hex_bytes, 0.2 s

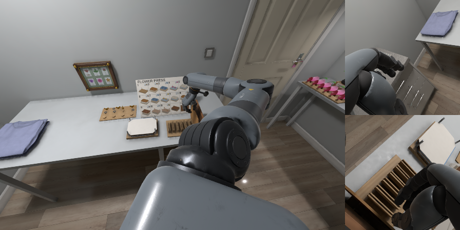R 130 585 644, 37 92 14, -89 39 -21, 13, tips 17 33 123, 25 62 125, 6 62 125, -13 40 67. L -475 194 -78, 0 100 0, 94 0 -35, 96, tips 17 13 122, 29 -106 123, 6 -107 125, -18 -107 121. Base. Head -70 45. Camera 772, 0 70 71, 100 0 0

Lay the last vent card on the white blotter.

7E270282F7918CB8EADD4800800800800800800800800800800800800800800800800800800000800800800800800800800800800800800800800800800800800
